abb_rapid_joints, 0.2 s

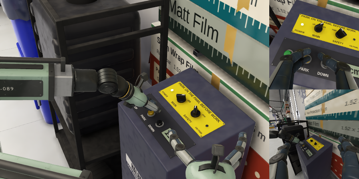R joints 42 89 96 85 -98 0, 569 -310 1154, 54 83 -9, 84 -55 -2, 126, tips 0 -75 146, 12 74 147, -12 74 147. L joints -14 80 33 -20 -39 128, 654 77 928, 70 5 -71, 19 -98 12, 18, tips 0 18 144, 12 -16 146, -12 -16 146. Torso joints 672. Camera 213 -712 1666, 34 73 -59, 90 -43 -2
T_ROB_R: MoveAbsJ [41.6,89.4,96.2,84.8,-98.5,-0.3], vmax, fine, tool0;
T_ROB_R: g_MoveTo 126.1;
T_ROB_R: Set_thumb [0.0,-74.9,145.6];
T_ROB_R: Set_index [11.5,73.6,146.7];
T_ROB_R: Set_middle [-11.5,73.6,146.7];
T_ROB_L: MoveAbsJ [-13.5,80.0,33.0,-19.8,-38.5,128.0], vmax, fine, tool0;
T_ROB_L: g_MoveTo 17.8;
T_ROB_L: Set_thumb [0.0,18.4,144.4];
T_ROB_L: Set_index [11.5,-16.5,145.8];
T_ROB_L: Set_middle [-11.5,-16.5,145.8];
Set_torso [671.7];

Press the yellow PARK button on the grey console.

T_ROB_L: MoveAbsJ [-13.4,78.5,37.9,-20.2,-37.2,128.6], vmax, fine, tool0;
T_ROB_L: g_MoveTo 24.0;
T_ROB_L: Set_thumb [0.0,20.6,145.3];
T_ROB_L: Set_index [11.5,-20.3,146.9];
T_ROB_L: Set_middle [-11.5,-20.3,146.9];
